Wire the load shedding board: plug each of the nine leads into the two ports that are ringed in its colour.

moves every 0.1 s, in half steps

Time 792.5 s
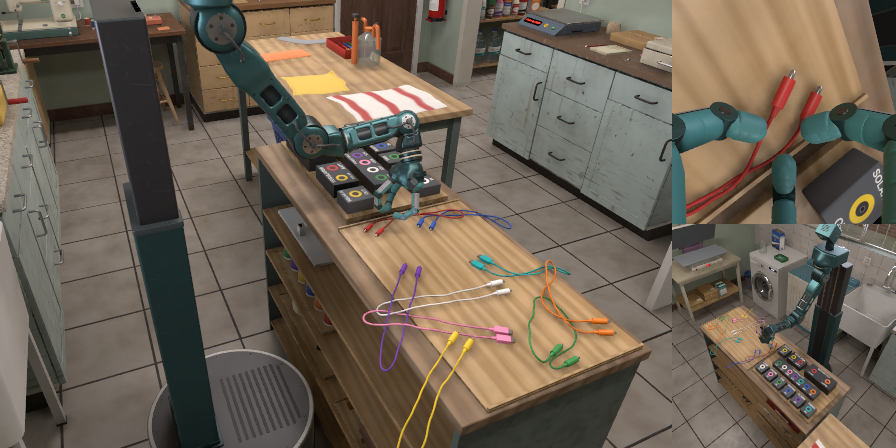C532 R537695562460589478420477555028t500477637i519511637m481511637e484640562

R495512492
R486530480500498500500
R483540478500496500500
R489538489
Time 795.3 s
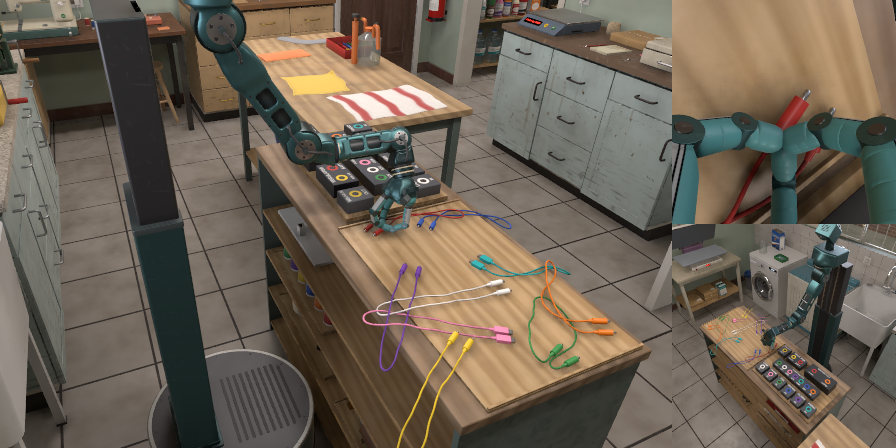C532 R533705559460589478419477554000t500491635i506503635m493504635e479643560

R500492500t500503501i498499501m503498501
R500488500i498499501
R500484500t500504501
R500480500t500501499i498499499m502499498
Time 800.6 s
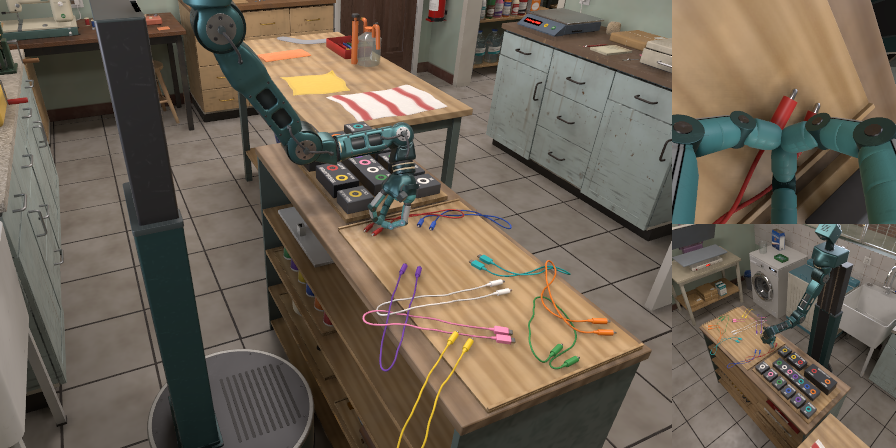C532 R532701559458589482424477561001t500490637i505503637m492505638e480642559

R500468500t500505500m505497499
R500466500t500502499m503498498
R500476500t500503497i495497497m505497496
hold
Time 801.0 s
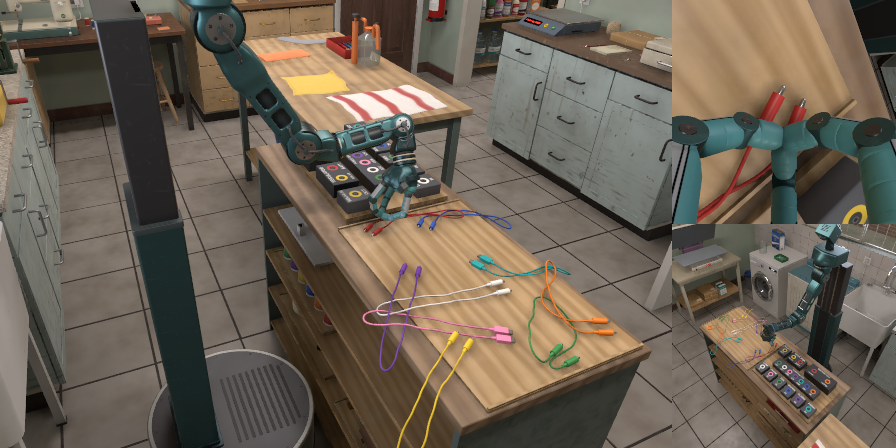C532 R532695559458589482424477561000t500491638i505503638m493504638e480643559

Rt500504497
hold
R509498504t500502498i497498497m503498497
R527494513t500496499i504502499m497502498
R532492517t500489500i512507499m490506499
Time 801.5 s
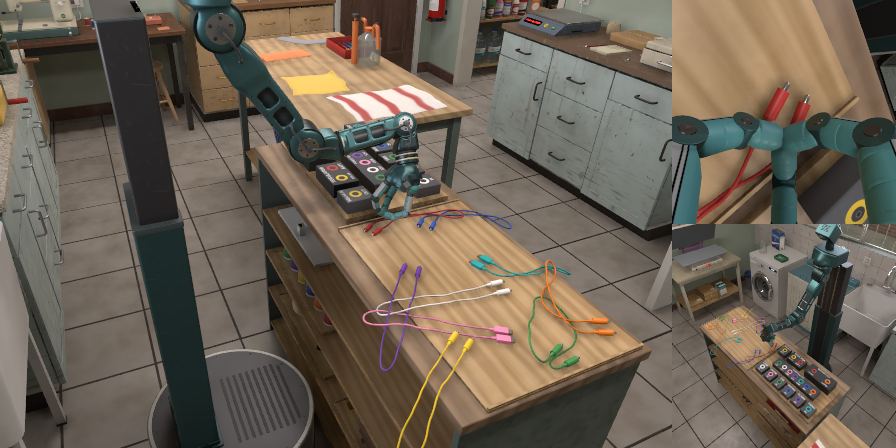C532 R534695560458589482424477561000t500491637i506503637m492505637e483641561

R520496510t500486501i514508500m488507499
Rt500490500
hold
Ri502501500m498501500
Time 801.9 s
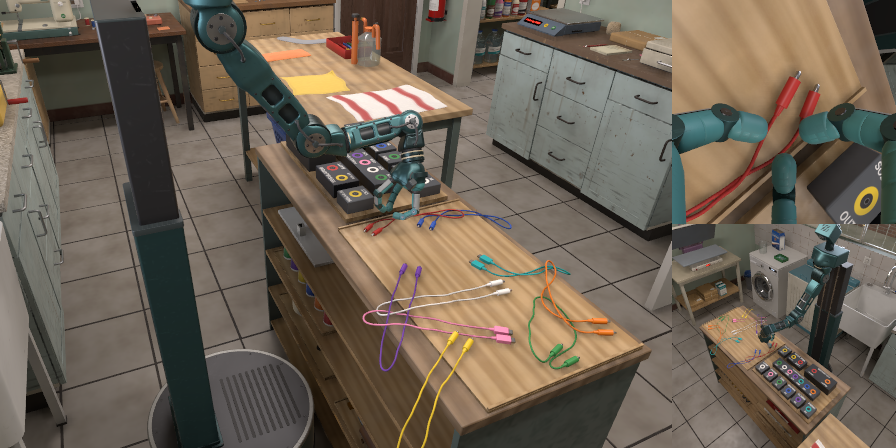C532 R537694561458589482424477561027t500478637i519511637m481511636e485639562

hold
hold
R485524490500506500500
R467546479500510500500
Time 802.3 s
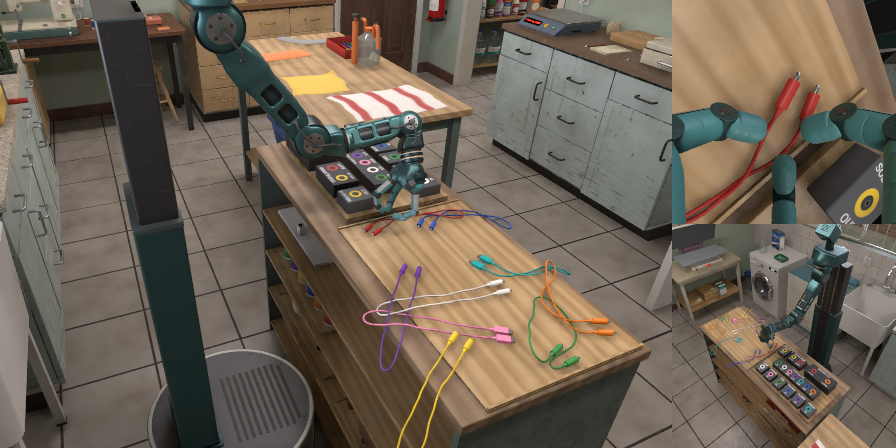C532 R536696560458589482425477563028t500477637i519511637m480511636e484640561

R473546481
R490534492
R498522499
R499514502
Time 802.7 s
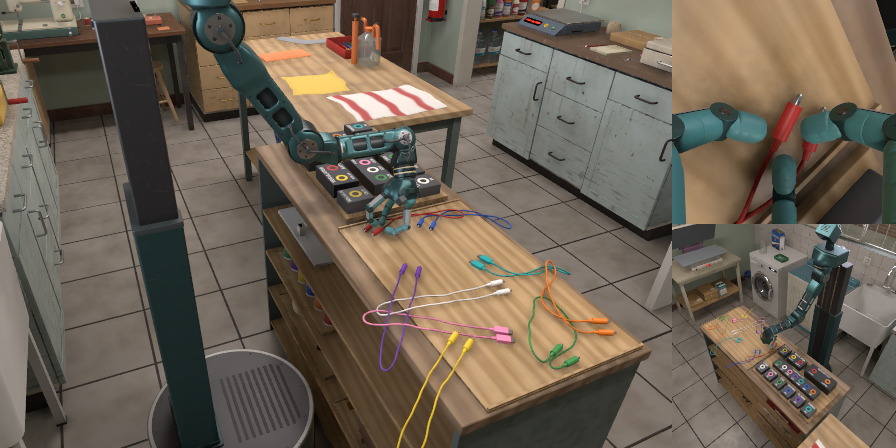C532 R532704558457589484427477565028t500477637i519511637m480511636e481642559

R496506505
R493502508
R494502504
R496502500
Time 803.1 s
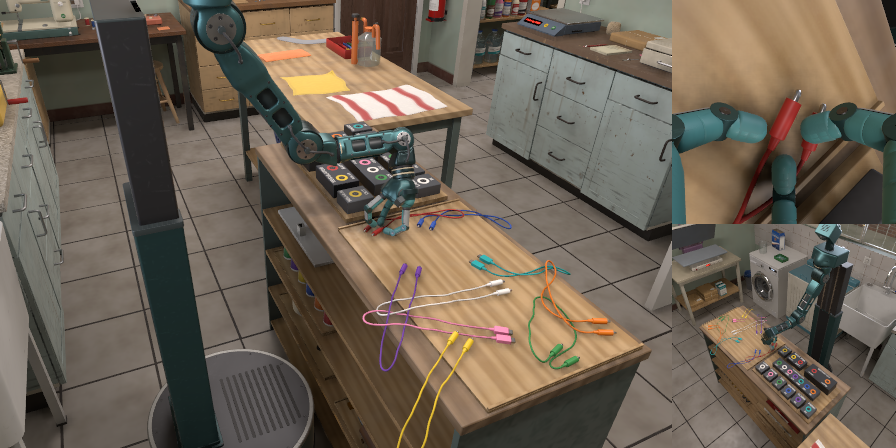C532 R531705559458589483427477565028t500477637i519511637m480511636e480642560

hold
hold
Rt500504500i497498500m502499500
Rt500506500i495497500m504498500
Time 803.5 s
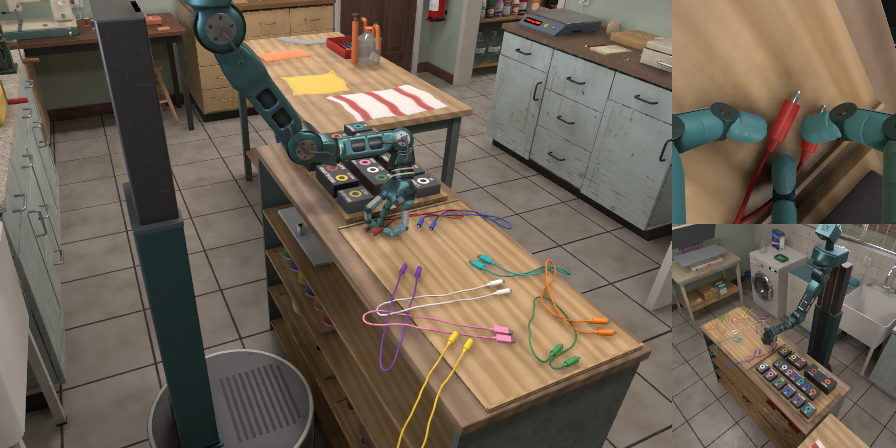C532 R531705559457589483427477565027t500478637i519511637m481511636e480642559

R500500500
Rt500505500i495497500m504498500
Rt500504500i495497500m504498500
Rt500504500i495497500m504498500
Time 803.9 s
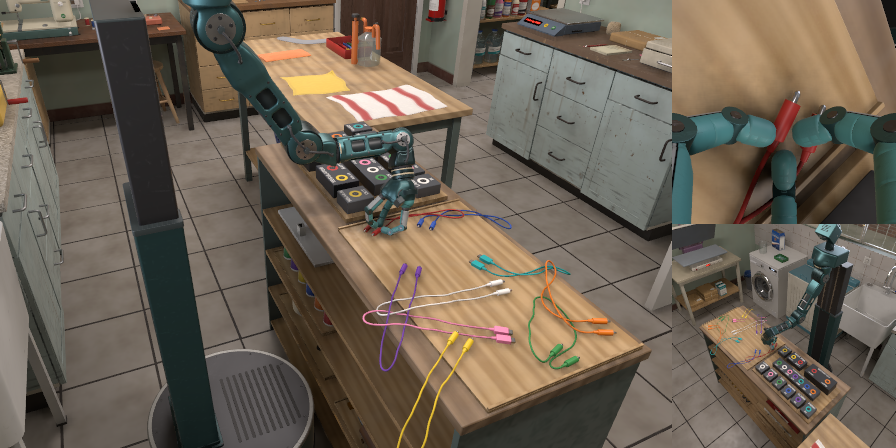C532 R531705559457589484427477565015t500485637i513508637m485509636e480642559

Rt500504500i495497500m504497500
Rt500500499i495497500m501500500
Ri495497500
Ri495497500
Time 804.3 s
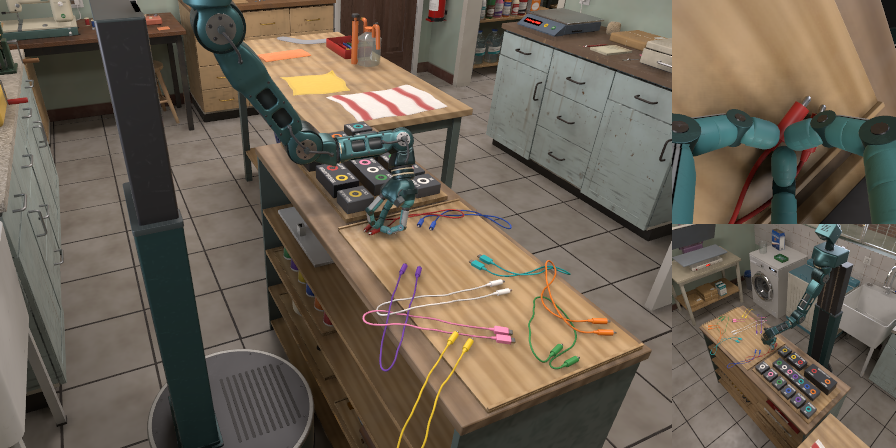C532 R531705559457589483427477565008t500487636i508504637m487507637e480642559

Rt500502499i499499498m503498498
Rt500504499i497499497m505497497
Rt500505498i497498496m506496496
Rt500503499i498499498m504498498
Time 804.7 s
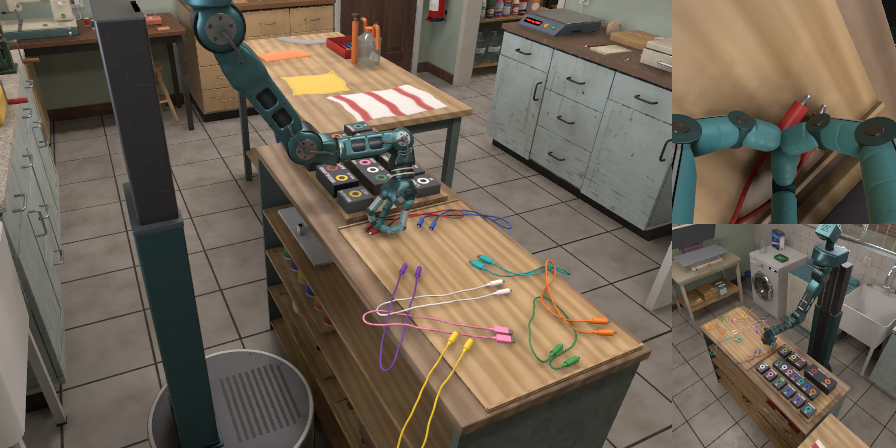C532 R531705559458589484427477565002t500489635i505503635m491505635e480642559

Ri498499499
R498496499
R500492500t500503502i499499502m502499502
R500488500m503499502
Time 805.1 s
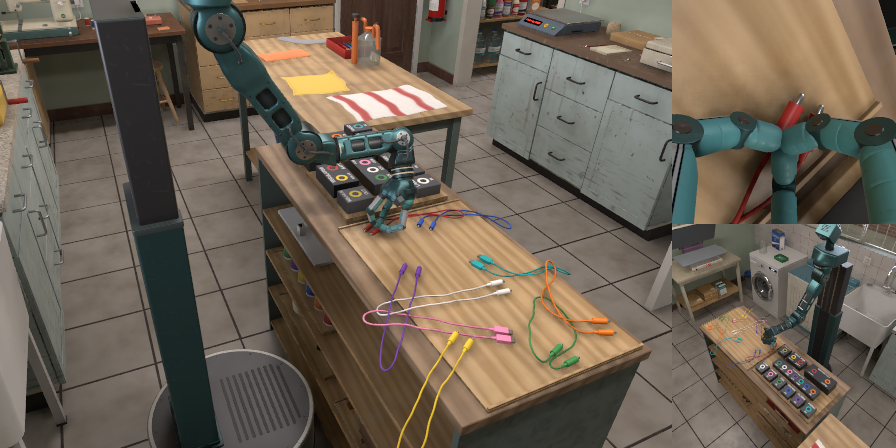C532 R531705559457589483427477565001t500490636i505503635m491505635e480642559

R502484501t500504501m503498501
R500480500t500505500m505497500
R500474500t500503498i497498498m502499498
R500480500t500505496i494496495m505497495
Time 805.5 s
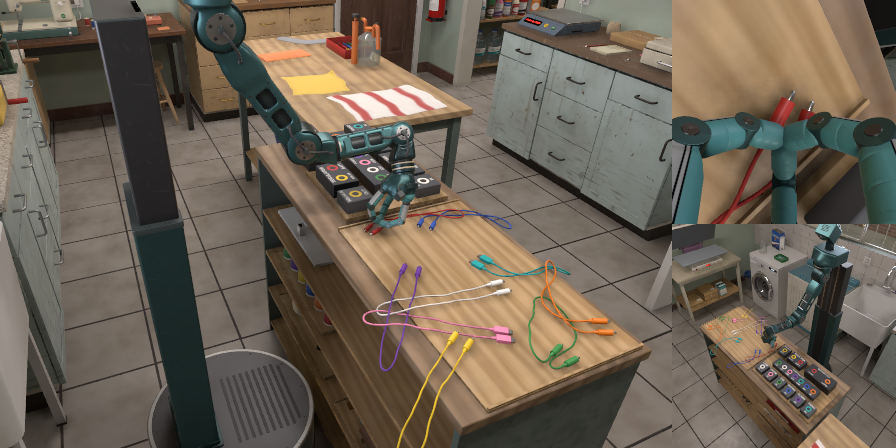C532 R531700559458589484427477565000t500492639i506503638m492505638e480643559

Rt500506495i492495494m507496494
R500498500t500504497i495497497m505497497
Rm504498498
Ri496498497
R511490504t500501498i498499497m502499498
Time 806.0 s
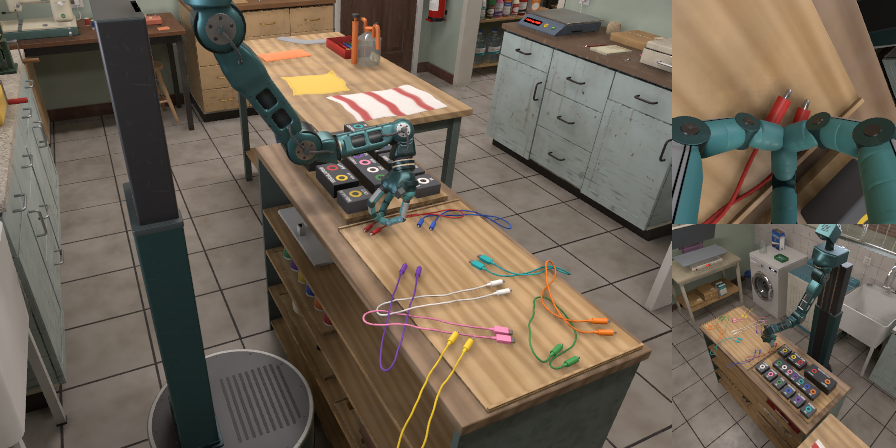C532 R531699559457589483427477565000t500492638i506503637m493504637e480643559

R532472512t500495499i505503499m496502499
R534470513t500487500i512507499m490506499
R519484507t500485501i514508500m488507500
Rt500489499
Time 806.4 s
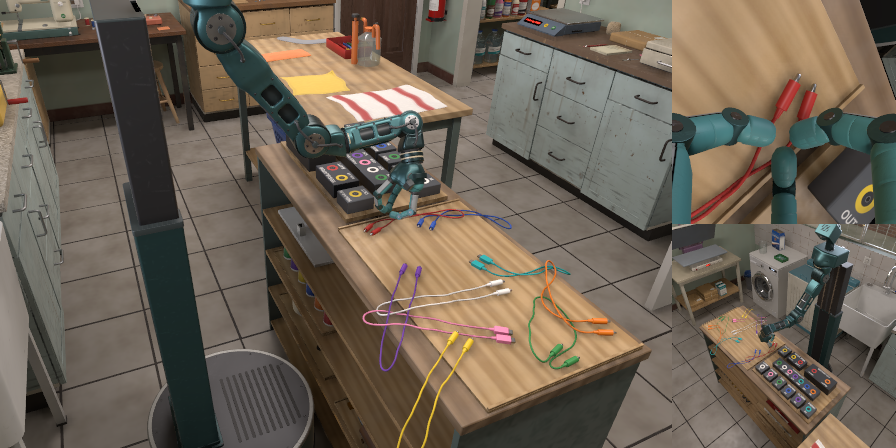C532 R537694561457589483427477565018t500481637i514508636m485508636e485639561

Rt500496499
Ri502501500
hold
Ri499500500
